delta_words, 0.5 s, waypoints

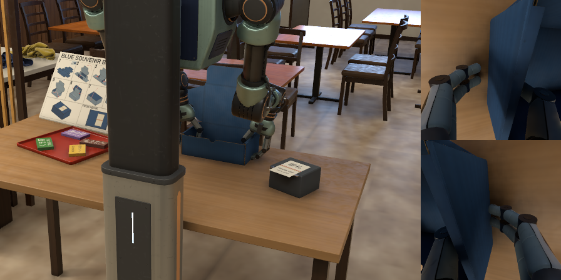R 174 700 1843, -24 97 6, 89 24 -38, 4, tips 0 -17 145, 12 4 144, -12 4 146. L -55 693 1936, 24 97 -10, 89 -26 -37, 36, tips 0 29 145, 12 -24 146, -12 -24 146. Base. Camera 715, 1 33 94, 100 -3 0

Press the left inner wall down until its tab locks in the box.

R near 1 tipaway 1 close 4t500527486i500483491m500479489 L left 2 down 3 away 1 tipleft 2 close 8t500500500i500507500m500507500 B500500500
